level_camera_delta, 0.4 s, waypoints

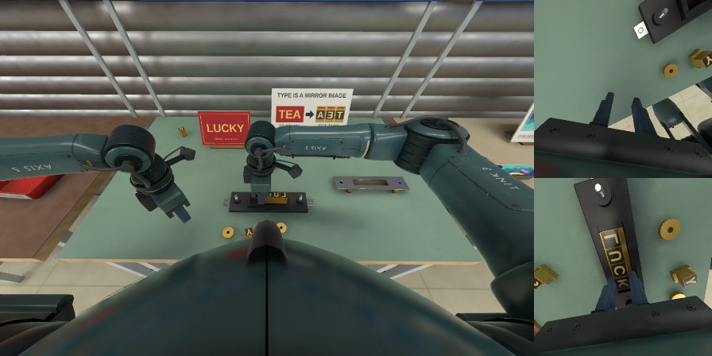R -16 446 298, -2 100 0, 0 0 -100, 21. L -217 401 218, 1 100 0, 71 0 -70, 32. Base. Head 0 51. Camera 487, 0 77 63, 100 0 0

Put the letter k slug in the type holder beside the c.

R502501501500500500511 L500500500 B500500500
